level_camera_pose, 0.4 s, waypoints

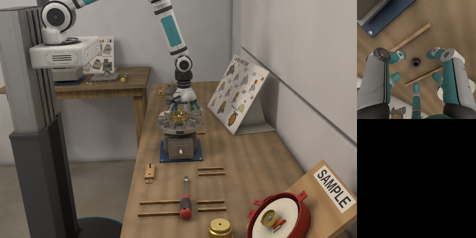R 8 557 1546, 0 100 0, -7 0 100, 80, tips 0 -48 146, 46 -15 147, 28 39 147, -28 38 147, -46 -15 147. Base. Camera 1446, -1 34 94, 100 4 0
R502639637500600500493500600080t500500500i500500500m500500500r500500500l500500500 B500500500

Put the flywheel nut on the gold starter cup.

R502644636500600500493500600062t500510500i490503500m494491500r506491500l510503500
